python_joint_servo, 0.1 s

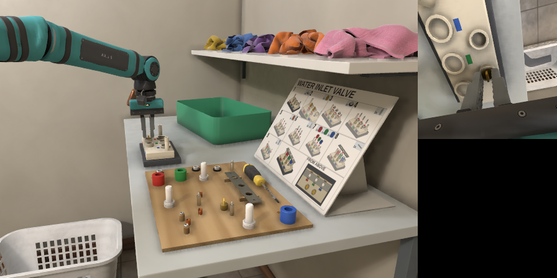R joints -26 18 85 0 76 -45, 758 344 76, 0 0 -100, -95 33 0, 15. Camera 323 -680 376, 54 80 -28, 83 -56 -1
arm.servo_j([-0.460, 0.321, 1.489, -0.005, 1.329, -0.777])
arm.gripper.move(0.015)

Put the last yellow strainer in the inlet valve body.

arm.servo_j([-0.458, 0.316, 1.476, -0.005, 1.347, -0.779])
